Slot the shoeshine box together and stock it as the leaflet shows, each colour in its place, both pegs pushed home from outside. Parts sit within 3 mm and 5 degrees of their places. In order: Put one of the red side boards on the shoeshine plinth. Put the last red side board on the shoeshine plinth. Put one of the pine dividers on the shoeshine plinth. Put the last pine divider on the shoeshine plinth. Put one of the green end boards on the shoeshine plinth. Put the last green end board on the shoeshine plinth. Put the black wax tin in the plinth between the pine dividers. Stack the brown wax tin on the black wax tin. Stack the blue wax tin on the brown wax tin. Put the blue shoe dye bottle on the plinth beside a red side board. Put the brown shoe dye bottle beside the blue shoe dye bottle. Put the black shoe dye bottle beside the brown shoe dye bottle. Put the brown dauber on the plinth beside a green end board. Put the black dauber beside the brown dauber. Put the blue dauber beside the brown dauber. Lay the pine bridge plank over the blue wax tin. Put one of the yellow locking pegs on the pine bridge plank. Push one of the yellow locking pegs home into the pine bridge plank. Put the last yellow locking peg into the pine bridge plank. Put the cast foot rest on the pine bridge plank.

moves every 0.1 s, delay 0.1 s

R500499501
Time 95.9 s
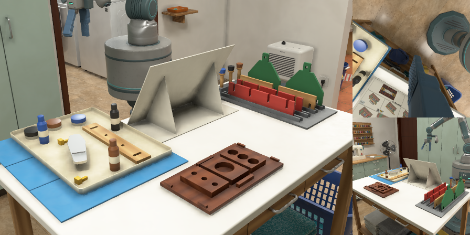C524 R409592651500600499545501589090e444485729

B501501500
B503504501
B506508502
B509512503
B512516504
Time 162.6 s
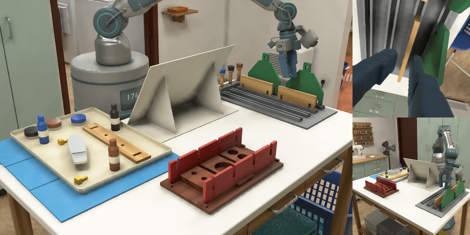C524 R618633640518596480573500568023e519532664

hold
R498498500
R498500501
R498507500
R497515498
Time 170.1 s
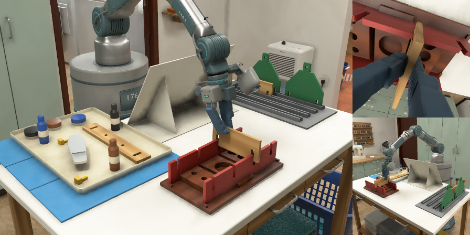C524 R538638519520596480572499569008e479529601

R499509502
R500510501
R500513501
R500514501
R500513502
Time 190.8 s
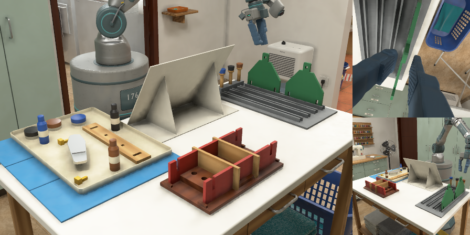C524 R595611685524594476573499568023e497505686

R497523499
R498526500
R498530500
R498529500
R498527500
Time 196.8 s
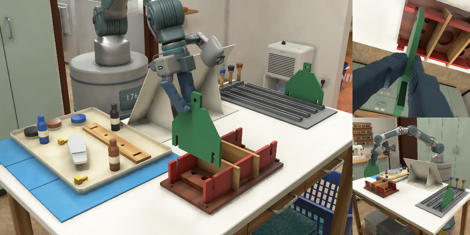C524 R508609488524594476572500570008e460530592

R499514501
R500503502
hold
hold
hold
hold
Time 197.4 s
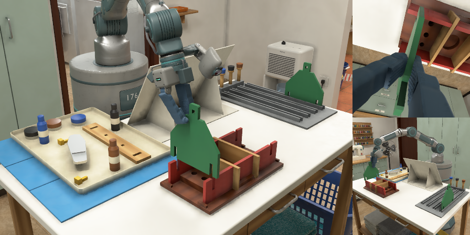C524 R508613487524594475572500570008e461531591

R500498503
R501498504
hold
hold
hold
R500499502500500499500
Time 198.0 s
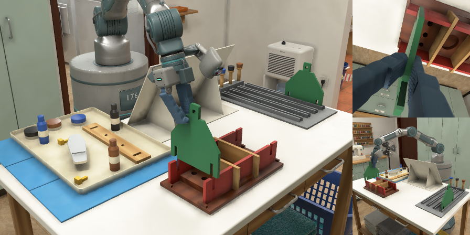C524 R508613488524594475572500570008e461531591

R500500502
R499500501
R500500501
R500502502
R500506502
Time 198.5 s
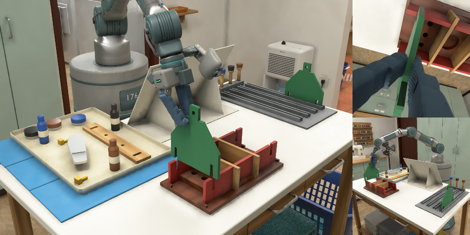C524 R508614488525594475572499570008e461531591

R500511502
R500515502
R500516502
R500514502
R500510502
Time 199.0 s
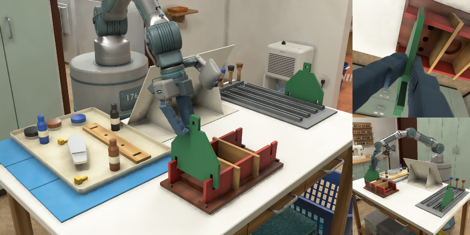C524 R508623488525594475572499570008e461534590

R500508502
R499510502
R499513502
R500513501
R500512501
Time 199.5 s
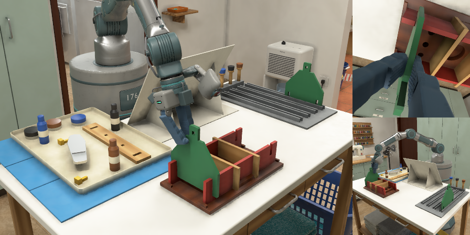C524 R508629488525594475572499570008e462537588

R500509502
R500506502
hold
hold
R500500502500500500514
R500500502500500500508
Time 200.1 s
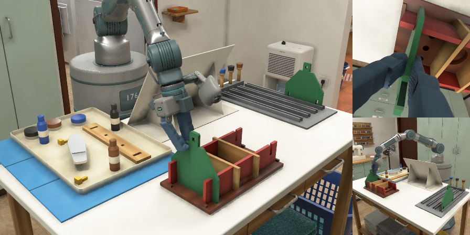C524 R508633488525594475572499570008e462538588

hold
hold
hold
R500495502
R501492503
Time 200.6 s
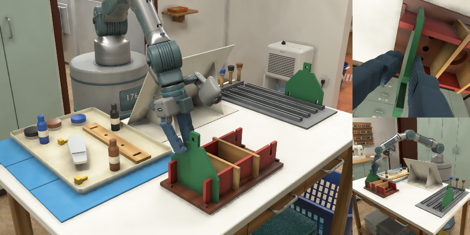C524 R508633488525594475572499570016e462538588

R501480503
R500467502
R500454502
R501450503500500500507
R506457509
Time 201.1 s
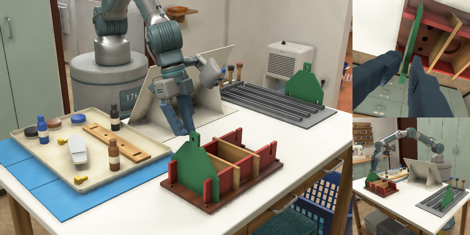C524 R509615488525594475572500570016e461531591

R513471518
R523485531
R530494541
R533499546
R533499546
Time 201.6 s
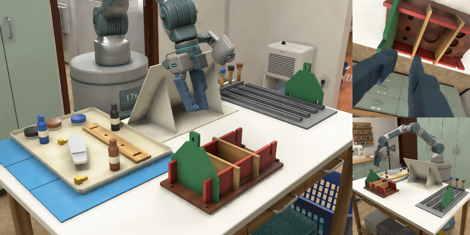C524 R521608505525594475572500570023e465518603

R533499545
R533499545
R534499545
R534499546
R533499546
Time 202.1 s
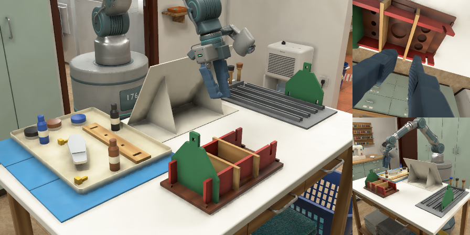C524 R541608531525594475572500569023e472509616

R533499545
R533500545
R533500545
R533499545
R533499545
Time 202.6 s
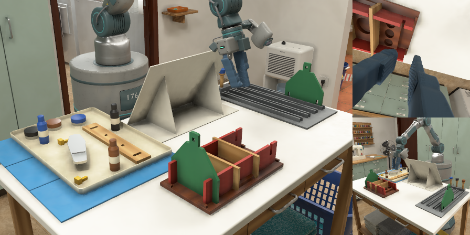C524 R557609552525594475572499569023e479505627

R533499545
R533499545501501500500
R533499544
R532500544500500500500
R532500544
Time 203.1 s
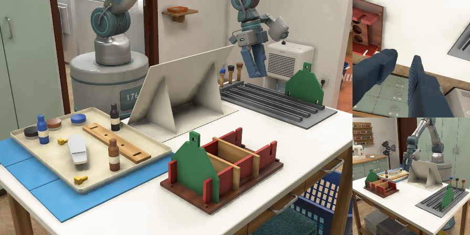C524 R576609578524594475573500569023e488505638

R533499545
R533499545
R532500544
R532500544
R532500544
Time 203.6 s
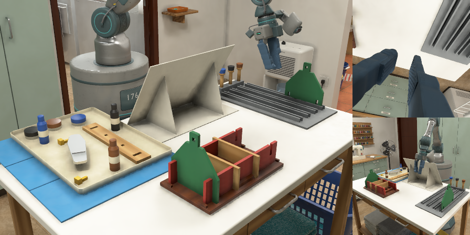C524 R592609600524594475573500569023e497508648

R532499544
R532499543
R532499543
R532500544
R532500544
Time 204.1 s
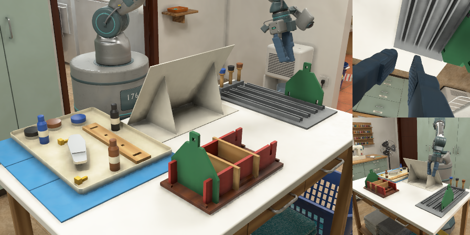C524 R610610624524594476573500569023e507516658

R532499544500501500500
R532499543
R531499542500500499500
R524499534
R517499525
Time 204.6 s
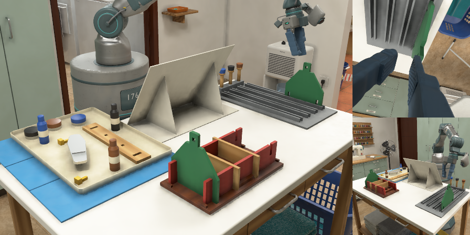C524 R627610646523594475573500568023e519530668

R508499513
hold
hold
hold
hold
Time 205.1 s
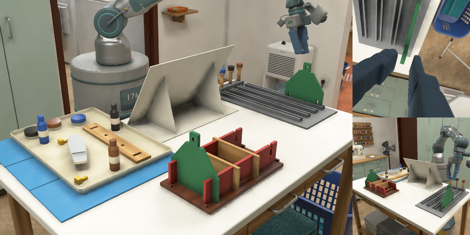C524 R629610649524594475573499568023e520532670

hold
R498498499
R497498498
hold
R498498499
hold
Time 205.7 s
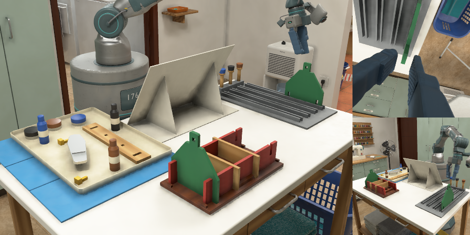C524 R629610649524594476573499568023e520532670

hold
R498506499
R497515498
R497523498
R498525499
R497528499
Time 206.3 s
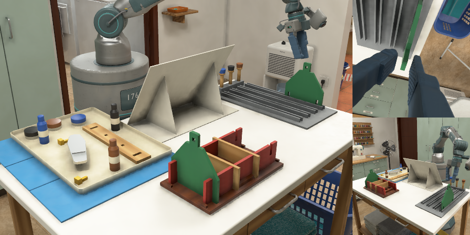C524 R629618648524594476573499568023e521535669

R498530500
R498527500
R498522500
R497514499
R496508498
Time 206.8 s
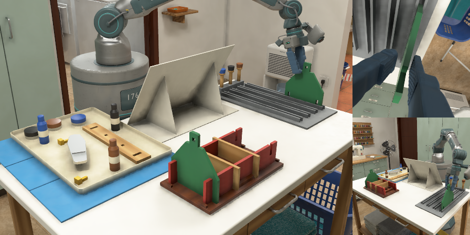C524 R629633648524594475573500568023e524540669

R496503498
hold
hold
R498498501500500500477
hold
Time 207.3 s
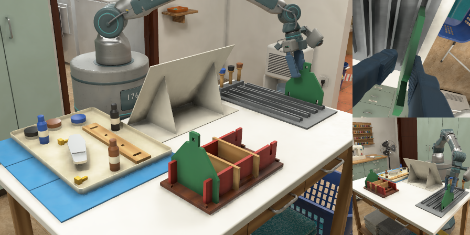C524 R628634647524594475573499568023e524540669

R498498500
hold
R499496500
R499486500
R497475498
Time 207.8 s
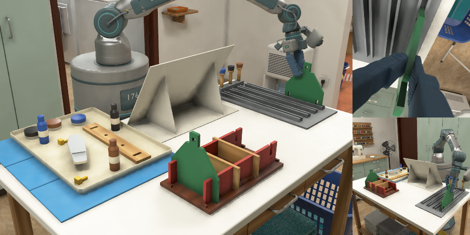C524 R628634647524594476573499568008e523539669

R492469491
R485471481
R477479467
R471487458
R468491453
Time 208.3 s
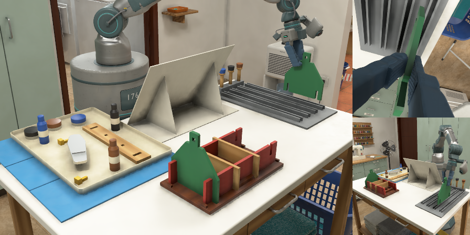C524 R622622637524594475573499568008e516526662

R468491454
R467491454
R467491454
R467491453
R468491453
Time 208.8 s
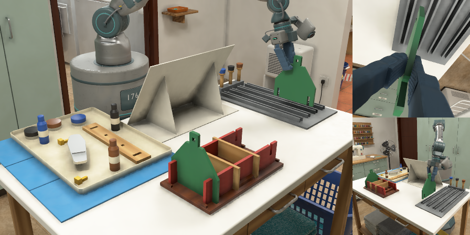C524 R605618612524594476573499569008e506516651

R468491453
R468491454
R468491454500499500500
R467492454
R467491453
